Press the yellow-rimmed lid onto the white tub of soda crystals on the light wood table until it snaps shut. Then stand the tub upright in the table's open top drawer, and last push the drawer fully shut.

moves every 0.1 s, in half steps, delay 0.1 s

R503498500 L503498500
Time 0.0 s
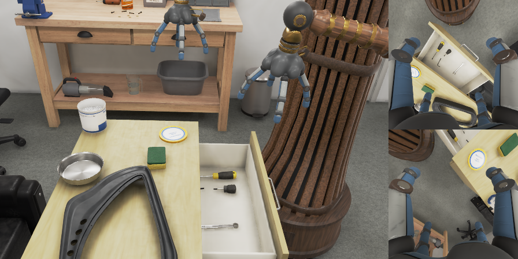C533 R488626592497599487400496491195t500390679i609500679m500609679r391500679e557572680 L570634503493599509599508494195t500610679i610500679m500390679r390500679e679578494

hold
R504500498500502500500
R508504494500504500500
R511508491500506500500e516514482
R514510488499510501500e523520475
R515512484499514501500e527524470
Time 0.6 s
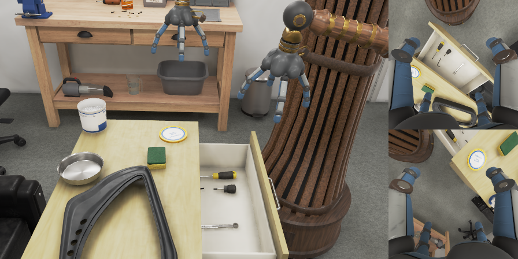C533 R490628590497599487400496495195t500390679i609500679m500609679r391500679e559574678 L570634503493599509600508494195t500610679i610500679m500390679r390500679e679577494

R516514479499514501500e528526463
R516514474499516501500e529528456
R515512468499518501500e530528449
R514510464497520500500e533528443
R512506460497522500500e534528436
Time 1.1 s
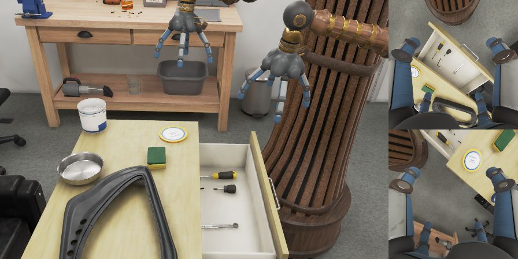C533 R493632583494599486401496511195t500390679i609500679m500609679r391500679e567581668 L570634503493599509600508494195t500610679i610500679m500390679r390500679e679578494

R509502457497522503500e532528432
R505498453497522503500e529524429
R500492452497524503500e526522427
R498488452497524503500e523518424
R493484454497522506500e520514424
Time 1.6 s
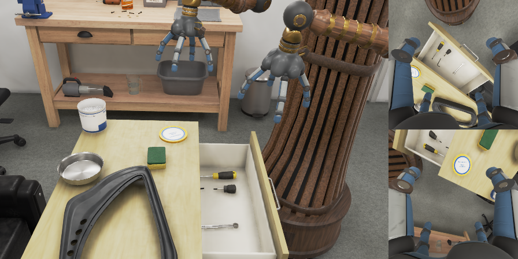C533 R493632570489598484406495533195t500390679i609500679m500609679r391500679e576588650 L570634503493599509599508494195t500610679i610500679m500390679r390500679e679577494

R489478455497522506500e518512427
R489474458496520504500e512508430
R487474461496518504500e508506434
R484474467496518504500e504502442
R486474471496516504500e503502449
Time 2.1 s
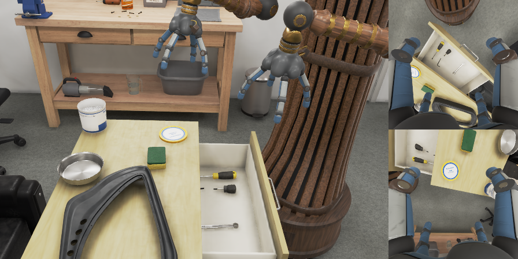C533 R489626558483597484414493551195t500390679i609500679m500609679r391500679e580590631 L570634503493599509599508494195t500610679i610500679m500390679r390500679e679577494

R488476478497512506500
R489480485499510504500
R492486488499508501500
R495492493499504501500
hold
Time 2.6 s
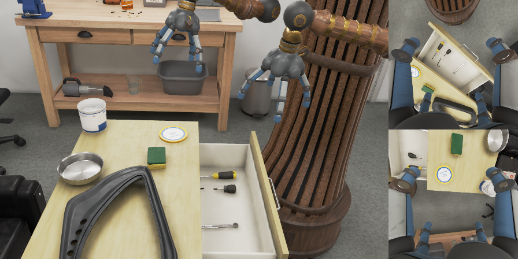C533 R486621553478596484420492560195t500390679i609500679m500609679r391500679e580591621 L570634503493599509599508494195t500610679i610500679m500390679r390500679e679578494

hold
hold
hold
R504498501
R504496501
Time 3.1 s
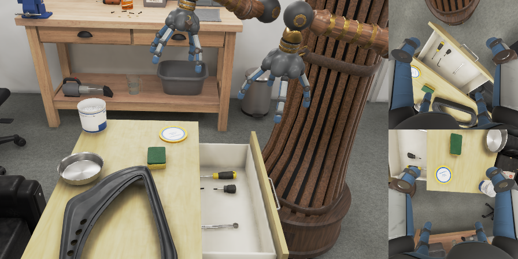C533 R485621553478596484420492560195t500390679i609500679m500609679r391500679e580591621 L570634503493599509599508494195t500610679i610500679m500390679r390500679e679578494

hold
R503498503
hold
hold
R501498496501502499500t500504500i496500500m500496500r504500500 L513508485497504503500
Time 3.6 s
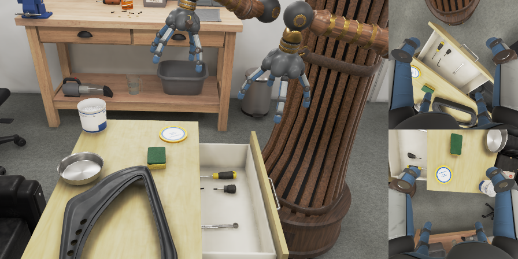C533 R486621553478596484420492560195t500390679i609500679m500609679r391500679e580591621 L570634503493599509599508494195t500610679i610500679m500390679r390500679e679578494

R501496487503504497500t500510500i490500500m500490500r510500500 L525516466496508504500
R502496483503506494500t500511500i489500500m500489500r511500500 L537522444495516509500
R501496482504508493500t500509500i489500500m500489500r511500500 L543528431494522513500
R501496482504510493500t500507500i489500500m500489500r511500500 L546532428491526516500
R501496482505512491500t500505500i489500500m500489500r511500500 L548530433489528515500
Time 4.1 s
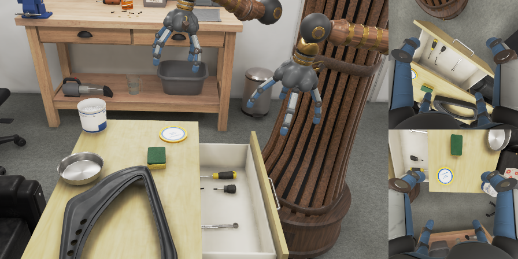C533 R485620549482598487423494564172t500403679i595500679m500596679r404500679e580590612 L578640489486599505597515479195t500610679i610500679m500390679r390500679e690575490

R499496480507514490500t500506500i491500500m500491500r509500500 L544526437489528515500
R499494480507514490500t500506500i496500500m500496500r504500500 L541526440488526516500
R498496482507512490500t500505500i501500500m500501500r499500500 L541528440488526516500
R498496482507512490500t500505501i486500500m500486500r514500500 L541526440489528515500
R498496482507512490500t500499500i499500500m500499500r501500500 L541528437489528515500
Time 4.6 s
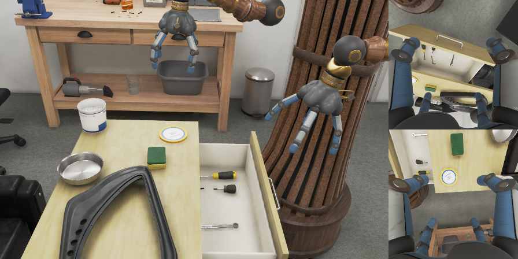C533 R485620543491599495431498573154t500412679i586500679m500586679r414500679e578586595 L589649471472596500584525452195t500610679i610500679m500390679r390500679e710566484

R498496482505512491500t500501500i499500500m500499500r501500500 L543530434489526515500
R499496483504510493500t500502499i505500499m500505499r495500499 L545530433489524515500
R499496486503508494500 L542528433491522513500
R499498489503504494500 L534522447493516510500
R498498493503502497500i501500500m500501500r499500500 L524514465497508506500
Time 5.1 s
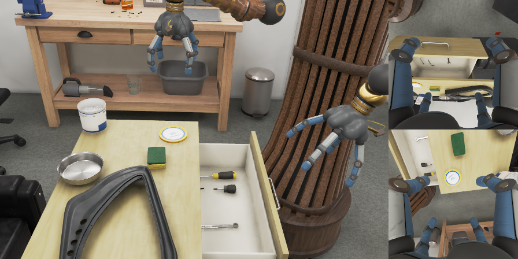C533 R485619538499600499438500579149t500415679i584500679m500584679r416500679e575581583 L600657452459591500566529431195t500610679i610500679m500390679r390500679e723555478

R497498497 L512506484499504501500
hold
hold
hold
hold
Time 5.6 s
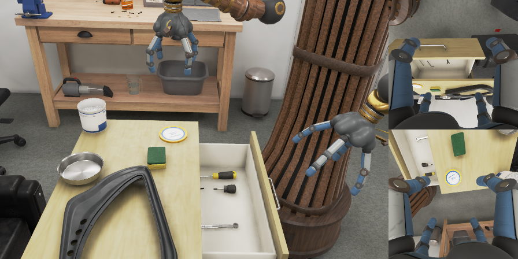C533 R485619537499600500439499579149t500416679i585500679m500585679r415500679e574580581 L602659449458591500564530429195t500610679i610500679m500390679r390500679e724553476

hold
R500500503 L500498503
R499500504 L499496504
R499500504
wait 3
R500504503e494504500 L500504503
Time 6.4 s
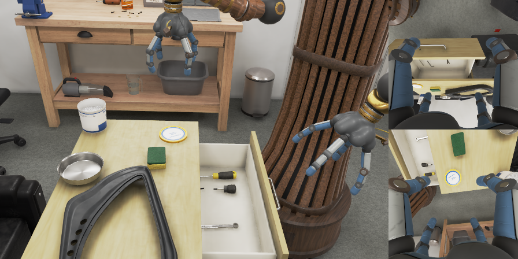C533 R485619537499600500439499579149t500416679i585500679m500585679r415500679e574580581 L602658449458591500564530429195t500610679i610500679m500390679r390500679e724553476

R500514503e494512500 L500512503e497518503
R499524504e497522497 L499522504e497528503
R500532503e497532494 L500530503e497534500
R500540503e497538497 L500540503e497540497
R500548503e499540499 L500546503e493544499
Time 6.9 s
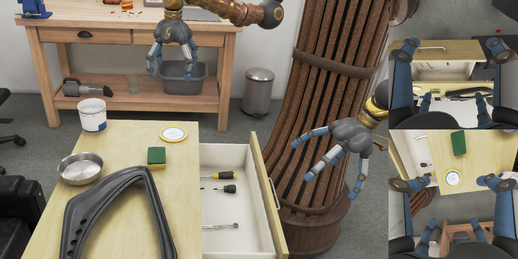C533 R485625537499600500439499579149t500416679i585500679m500585679r415500679e574585581 L602665449458591500564530429195t500610679i610500679m500390679r390500679e724558476

R500548503e499540499 L499548504e493544499
R500542503e498540496 L499542504e496542499
R500542503e498540496 L500540503e496542499
R500542503e498538496 L500540503e496542499
R500538503e497538494 L500536503e497540497
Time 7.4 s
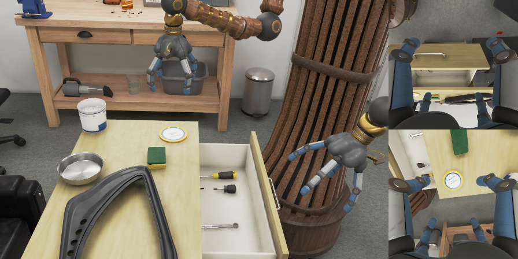C533 R484638537499600500439499579149t500416679i585500679m500585679r415500679e574597582 L602678449458591500564530429195t500610679i610500679m500390679r390500679e724570477

R500536503e497538494 L500536503e497540497
R500540503e497538497 L500540503e496542499
R500540503e497538497 L500538503e496540499
R500536503e497536494 L499534501e497538497
R500538503e497536494 L499536501e497538497
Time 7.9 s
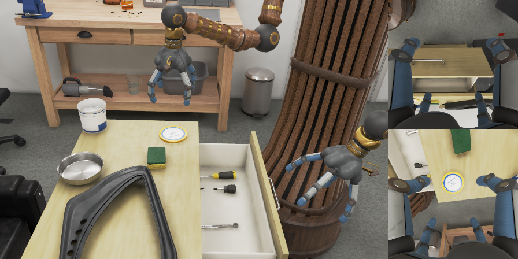C533 R484649537499600500439499579149t500416679i585500679m500585679r415500679e574608582 L602689449458591500564530429195t500610679i610500679m500390679r390500679e724582477

R500538503e498538496 L500536503e497540497
R500538503e498538496 L500538503e497540497
R500538503e498538496 L500538503e497540497
R500538503e497538494 L500538503e497540497
R500540503e498538496 L500538503e497542497
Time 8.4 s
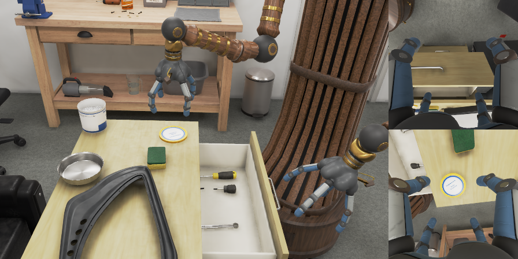C533 R484660537499600500439499579149t500416679i585500679m500585679r415500679e574619582 L602700449458591500564530429195t500610679i610500679m500390679r390500679e724592477

R500540503e498538496 L500538503e496542499
R500540503e497538497 L499538501e496540499
R500538503e497538497 L500536500e497540497
R500536503e497538494 L500536503e497540497
R500532503e497538492 L500532503e500538497
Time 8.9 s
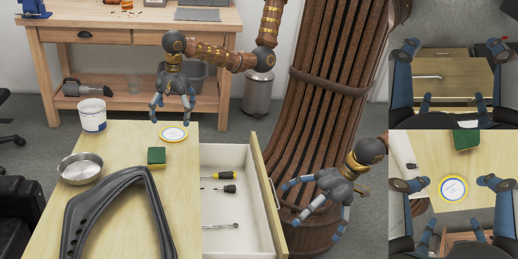C533 R484672537499600500439499579149t500416679i585500679m500585679r415500679e574631582 L602711449458591500564530429195t500610679i610500679m500390679r390500679e724604477

R500524503e497532492 L500524503e501534496
R500514503e497520494 L501514501e500520497
hold
hold
hold
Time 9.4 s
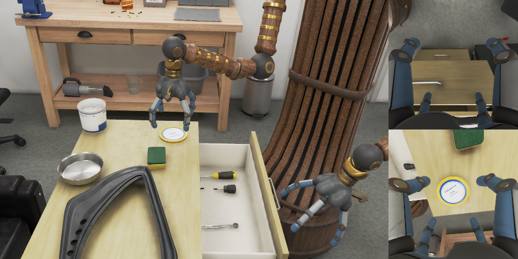C533 R484676537499600500439499579149t500416679i585500679m500585679r415500679e574638581 L602716449458591500564530429195t500610679i610500679m500390679r390500679e725611476

hold
hold
R501518501499502499500t500504500i496500500m500496500r504500500
R501536501t500509500i491500500m500491500r509500500
R500552503t500502500i497500500m500497500r503500500
R499560501t500503500i494500500m500494500r506500500 L499498501
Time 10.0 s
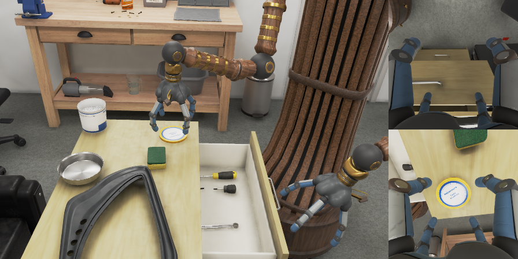C533 R485682537500600500440500580138t500422679i579500679m500579679r421500679e574638582 L602716449458591500564530429195t500610679i610500679m500390679r390500679e724611476

R500552503t500499500
R501538501t500502500i495500500m500495500r505500500
R501526501t500503500
R500516503t500504500i498500500m500498500
R500508503t500504500
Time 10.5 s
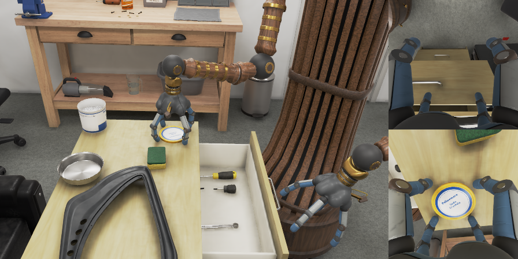C533 R485693537500600500440500580132t500423679i575500679m500575679r425500679e575640586 L602716449458591500564530429195t500610679i610500679m500390679r390500679e724611476

R500508503499500499500t500502500i494500500m500494500r506500500
Rt500503500i492500500m500492500r508500500
Rt500501500i499500500m500499500r501500500
R500506503t500502500i498500501m500498501r502500501
R500504503t500505500i495500501m500495501r505500501
R500502503
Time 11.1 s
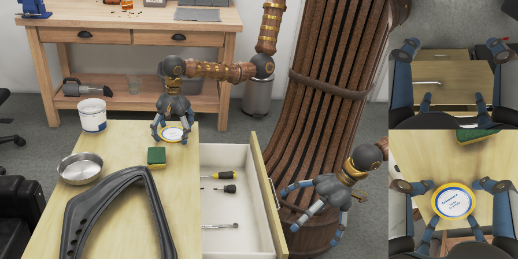C533 R485693537500600500440500580126t500427679i572500678m500572678r428500678e575640586 L602716449458591500564530429195t500610679i610500679m500390679r390500679e724611476

R500502503t500505500i495500500m500495500r505500500
Rt500505500i495500500m500495500r505500500
Rt500505500i495500500m500495500r505500500
Rt500505500i495500500m500495500r505500500
Rt500501500i495500500m500495500r505500500 L500498503
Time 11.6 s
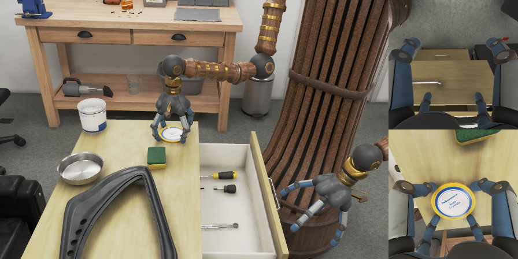C533 R485693537500600500440500580114t500435679i567500679m500569679r433500679e575640586 L602716449458591500564530429195t500610679i610500679m500390679r390500679e724611476

Rt500499500i495500500m500500499r500500499
Rt500503499i496500499m500495499r504500499
Rt500506499i494500499m500493499r507500499
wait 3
R499482504
R492458506
R475434510
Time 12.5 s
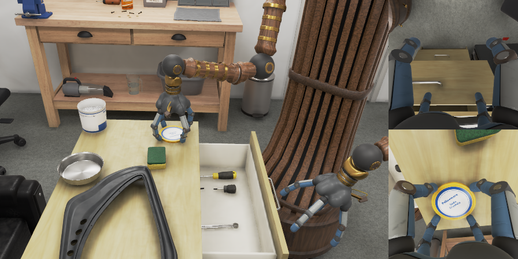C533 R485691537500600500440500580111t500437679i565500679m500568678r434500678e575640586 L602716449458591500564530429195t500610679i610500679m500390679r390500679e724611476

R460420515
R449414518
R443414521
R435424524e446456443
R423434528e442446436
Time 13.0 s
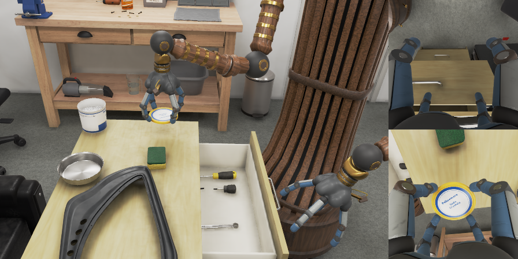C533 R473670541500600499439501580111t500437679i565500679m500568678r434500678e565633576 L602716449458591500564530429195t500610679i610500679m500390679r390500679e724611476

R414450530e432446450
R407466532
R401482535
R400494536
R398500535
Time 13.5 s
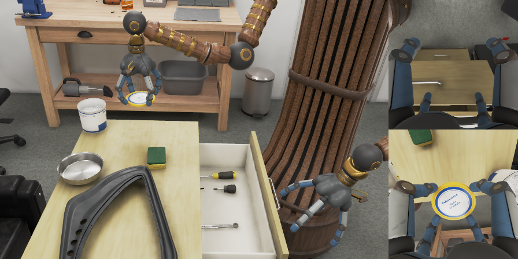C533 R449658548501600499439501580111t500437679i565500679m500568678r434500678e546620565 L602716449458591500564530429195t500610679i610500679m500390679r390500679e724611476

R400502533
R400502533
R403502533
R404502532
R411502530
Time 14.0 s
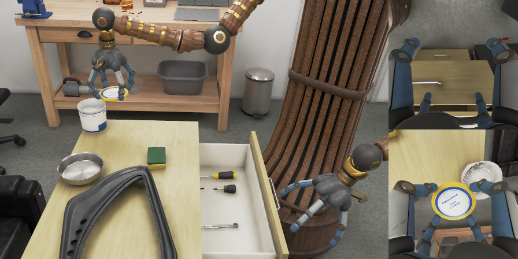C533 R421659558502600500440501580111t500437679i565500679m500568678r434500678e522605568 L602716449458591500564530429195t500610679i610500679m500390679r390500679e724611476

R430502523
R454502515
R479500508
hold
hold
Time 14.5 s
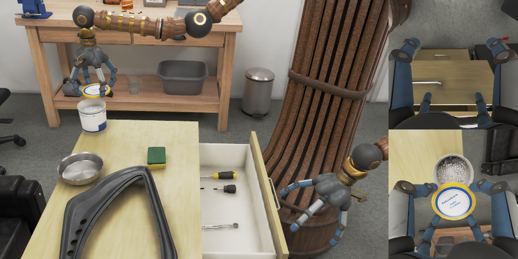C533 R404659563501600500440501580111t500437679i565500679m500568678r434500678e507593575 L602716450458591500564530429195t500610679i610500679m500390679r390500679e724611476

hold
hold
R501500501
hold
R503500500
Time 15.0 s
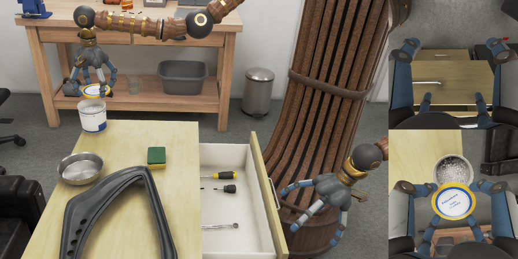C533 R404659563500600499440501580111t500437679i565500679m500568678r434500678e508594575 L602716449458591500564530429195t500610679i610500679m500390679r390500679e724611476

hold
hold
hold
R499498480
R497500459
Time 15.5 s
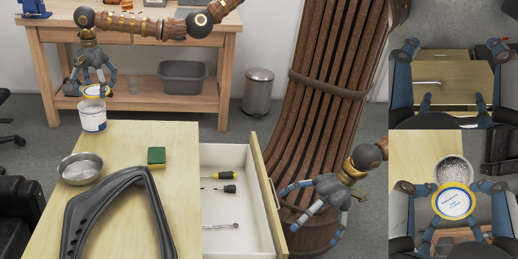C533 R404660563501600499440501580111t500437679i565500679m500568678r434500678e508594575 L602716449458591500564530429195t500610679i610500679m500390679r390500679e724611476

R496504442
R495510437m499494500
R496518453
R500526479
R503524494
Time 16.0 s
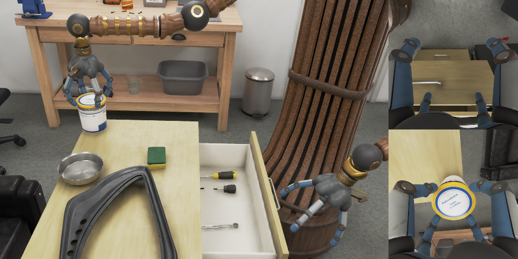C533 R403663548501600500440501580111t500437679i565500679m500568679r434500678e504586573 L602716449458591500564530429195t500610679i610500679m500390679r390500679e724611476

R501516501
R503512503
R503512503
hold
R503504503
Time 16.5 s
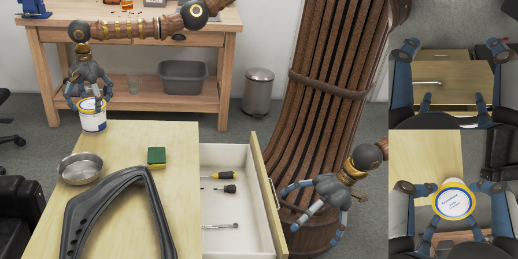C533 R403667548500600499440501580111t500437679i565500679m499568679r434500678e503586574 L602716449458591500564530429195t500610679i610500679m500390679r390500679e725611476

hold
hold
R503510503t500508499i489499499m500488499r512500499
R503514503t500514498i481499497m500479497r521500497
R503518503t500517497i477499496m500475496r525500496
R503522503
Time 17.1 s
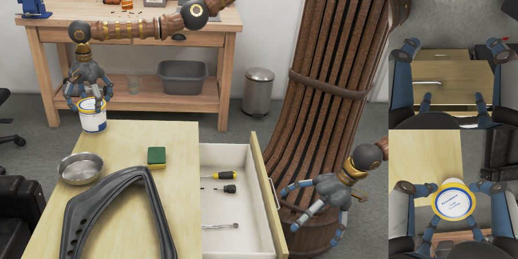C533 R402668548500600499440501580110t500437679i564500678m499567679r434500678e503586575 L602716449458591500564530429195t500610679i610500679m500390679r390500679e724611476

R503526503i478500496m501476496
R503530503
R503534503
R503536503
hold
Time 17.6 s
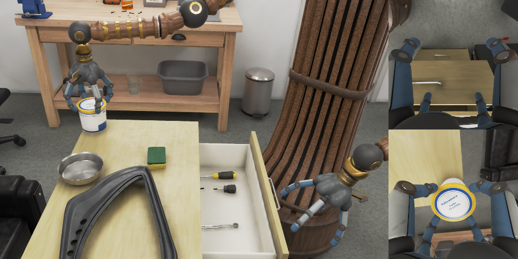C533 R402669548500600499440500580110t500438679i563500678m499567678r434500678e501585576 L603716449457591500564530429195t500610679i610500679m500390679r390500679e724611476

hold
R504526501t500512498i484500498m501482498r519500498
R504516501t500504500i494500500m500494500r507500500
R503508500t500499500i501500500m500500501r500500501
R503502500500498500500t500499500i501500500m500501500r499500500
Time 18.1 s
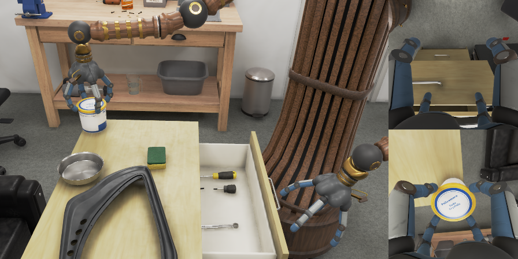C533 R402668548500600500440501580111t500437679i563500678m498568678r432500679e501585576 L602716449458591500564530429195t500610679i610500679m500390679r390500679e724611476

R504506501500492506500t500498500i502500500m501501500r499500500
R506512503498486511500t500498500i502500500m501502500r499500500
R507518504495480517500t500493500i507499500m501505500r495500500
R507518504497476521500t500489500i511499500m501510500r491500500
R507516504498474523500t500491500m501508500r493500500e556558489
